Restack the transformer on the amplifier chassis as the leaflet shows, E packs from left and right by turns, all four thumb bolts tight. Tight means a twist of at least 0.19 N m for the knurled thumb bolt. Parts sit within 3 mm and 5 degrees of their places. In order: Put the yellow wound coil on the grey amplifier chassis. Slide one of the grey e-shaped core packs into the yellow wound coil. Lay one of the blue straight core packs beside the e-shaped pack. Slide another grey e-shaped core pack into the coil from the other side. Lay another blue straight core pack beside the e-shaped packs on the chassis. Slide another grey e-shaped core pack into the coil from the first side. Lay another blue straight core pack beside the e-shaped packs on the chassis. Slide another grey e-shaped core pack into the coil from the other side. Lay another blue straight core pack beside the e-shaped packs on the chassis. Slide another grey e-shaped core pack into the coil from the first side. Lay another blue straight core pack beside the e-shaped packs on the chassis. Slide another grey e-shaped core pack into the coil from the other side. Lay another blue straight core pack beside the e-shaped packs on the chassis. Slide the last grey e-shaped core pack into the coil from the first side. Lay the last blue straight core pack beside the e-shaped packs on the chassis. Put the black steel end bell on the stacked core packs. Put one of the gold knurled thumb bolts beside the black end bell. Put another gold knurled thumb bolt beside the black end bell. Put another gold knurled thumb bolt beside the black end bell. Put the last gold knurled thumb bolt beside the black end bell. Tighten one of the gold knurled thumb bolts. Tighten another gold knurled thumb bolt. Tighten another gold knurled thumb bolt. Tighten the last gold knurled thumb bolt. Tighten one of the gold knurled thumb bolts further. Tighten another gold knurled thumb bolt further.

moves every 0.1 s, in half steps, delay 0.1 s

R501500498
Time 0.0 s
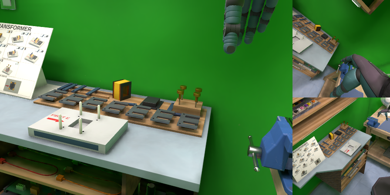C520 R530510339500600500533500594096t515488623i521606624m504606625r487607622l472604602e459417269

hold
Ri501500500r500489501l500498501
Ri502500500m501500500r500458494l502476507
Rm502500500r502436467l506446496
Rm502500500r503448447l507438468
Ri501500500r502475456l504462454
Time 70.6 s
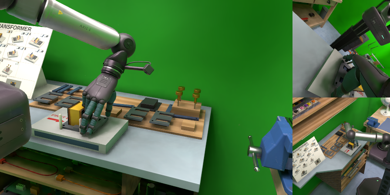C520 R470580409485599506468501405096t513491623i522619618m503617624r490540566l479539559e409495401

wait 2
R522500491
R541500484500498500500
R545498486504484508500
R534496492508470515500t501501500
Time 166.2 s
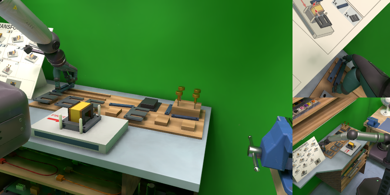C520 R418585491500600500518500598096t514502625i522617619m503608625r490540566l479539559e396481394

hold
hold
R501478496
R504452493
R510414482501500503500
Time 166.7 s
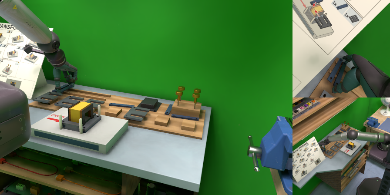C520 R418584491500600500518500598096t513502626i522617619m503608625r490540566l479539559e396481394

R522392465501500504500
R542392432502500507500
R560412402502500507500
R560446398502500507500e591382457
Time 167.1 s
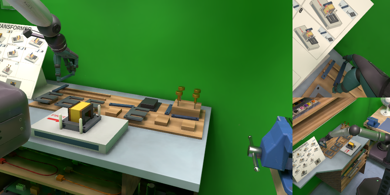C520 R421568486498600501518499598096t513502626i522618619m503608625r490540566l479539559e399464389

R548474413502500507500
R539494429500500506500
R539498435500502506500
R539500433
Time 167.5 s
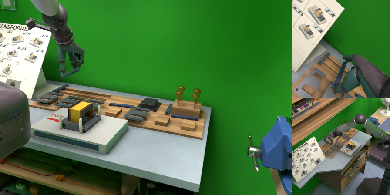C520 R430561470494600503518499598096t513502626i522618619m503608625r490540566l479539559e418445382

R539498433501500504500
R536496436501500504500
R533494439502500507500
R533496439502500507500e599494462
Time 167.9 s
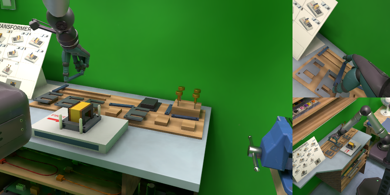C520 R437561459491600503519499598096t513502626i522618619m503608625r490540566l479539559e445439376

R545498422502500507500e602494448
R563500395503500509500e614492424
R578500368503502511500e625494398
R584498355504502514500e621496378
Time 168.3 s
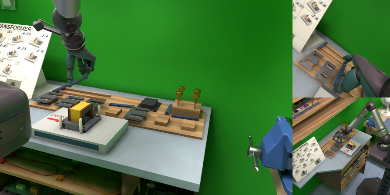C520 R445561446487599504519498598096t513502626i522618619m503608625r490540566l479539559e464438367

R585500353504502514500e612504367
R585506353504500514500e603512355
R576526367503500511500e600534367
R562554392501500509500e598562398
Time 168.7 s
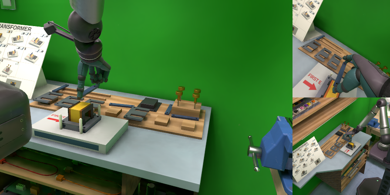C520 R459561420479598507521497598096t513502626i522618619m503608625r490540566l479539559e485438344

R541572427e587578441
R522570461501500503500e563572481
R508550484e537548504
R502526494e514524509
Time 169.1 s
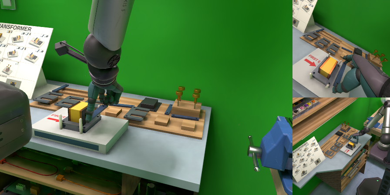C520 R468572405475597508521497598096t513502626i522618619m503608625r490540566l479539559e500450330

hold
R499500497
hold
hold
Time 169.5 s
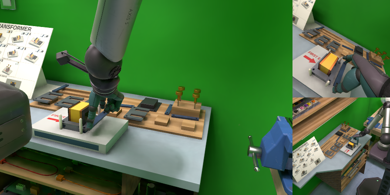C520 R468575405475597508521497598096t513502626i522618619m503608625r490540566l479539559e502453331

hold
hold
R496498499
hold
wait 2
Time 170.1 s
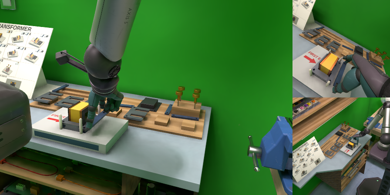C520 R468575405475597508521497598096t513502626i522618619m503608625r490540566l479539559e502453332

Ri501507496
Ri502505497
Rt498512501i502505497
Ri501506496
Rt497513501i500507495
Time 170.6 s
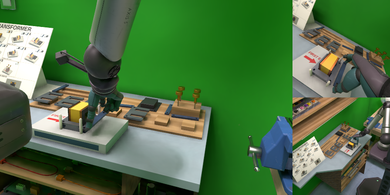C520 R468575405475597508521497598096t512502626i524623616m503608625r490540566l479539559e502453332

hold
hold
hold
hold
R491504503500504500500
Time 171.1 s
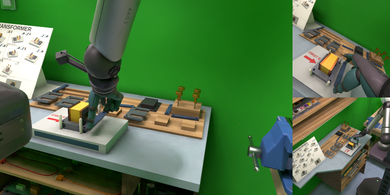C520 R468575405475597508521497598096t510502626i523628612m503608625r490540566l479539559e502453332

R483510507500508500500
R480512508
R484512505
R489508503500502500500
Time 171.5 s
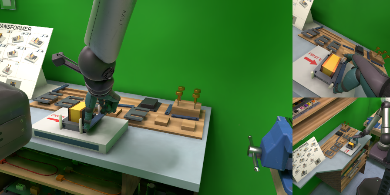C520 R466577406475597509524497597096t510502626i523628612m503608625r490540566l479539559e501453336

R492506499
hold
hold
hold
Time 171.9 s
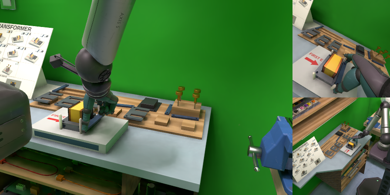C520 R465578406475596509525497597096t510502626i523629612m503608625r490540566l479539559e501454339

Rt508491499i502505496m500511497
Rt512487498m500513496
Rt512484496m500513496
Rt511488496i500500499m500506498
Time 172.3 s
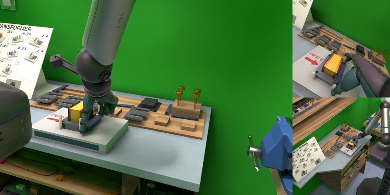C520 R465578406475597509525498597096t516493625i525633608m503618623r490540566l479539559e501454339

Rt505497498i499498501m500499501
Rt501498499i499497502m500496502
Rt501499500m500496502
Rt500499500
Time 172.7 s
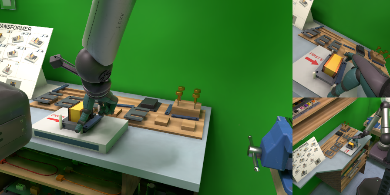C520 R464578406475596509525497597096t521484621i524631609m503618623r490540566l479539559e501454338

Rt501499500
Rt503499500
Rt503500500
Rt501501500
Rt494502500
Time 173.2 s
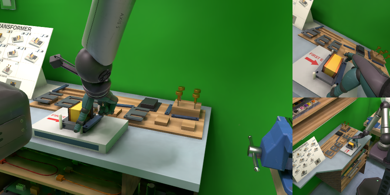C520 R464578406475596509525498597096t524483621i524630610m503617624r490540566l479539559e501454339

R501498498t489503501
R515498494t489503501
R527500490499498496500
R523502489495492484500t496500499
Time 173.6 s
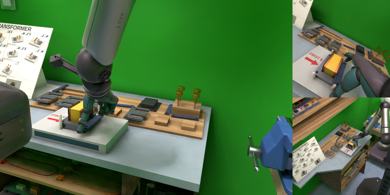C520 R465578406475597509525497597096t514486622i524630610m503617624r490540566l479539559e501454338

R509502492494488473500m501500500
R498500499496488475500
hold
hold
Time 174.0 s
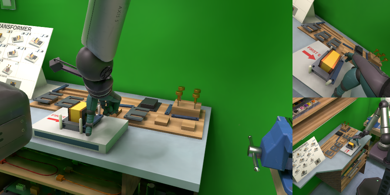C520 R468578405487599505519497598096t511485621i524630610m504617624r490540566l479539559e496450343

R501500496
hold
Rt500494498m500491502
Rt503499500m500486503
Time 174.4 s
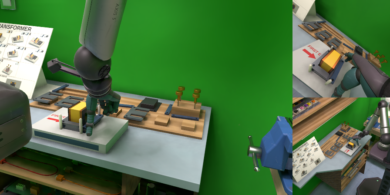C520 R469579405489599505518497598096t511486621i524630610m504617624r490540566l479539559e495449344

Rt502503502m500487503
Rt501510503m500491500
Rt500509503m500494499
Rt501512502m500495499
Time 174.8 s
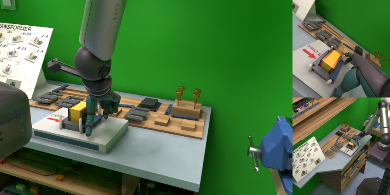C520 R469579405489599505518497598096t513488623i524630610m504603627r490540566l479539559e495449344

Rt502516501
Rt502515501
Rt502513500
hold
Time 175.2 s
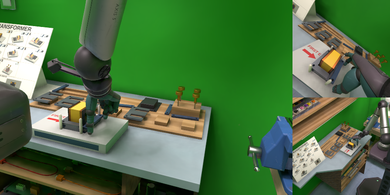C520 R469579405488599505518497598094t514505625i524630610m504598626r490540566l479539559e495449344

hold
hold
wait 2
R494498500
R491498501500502500500
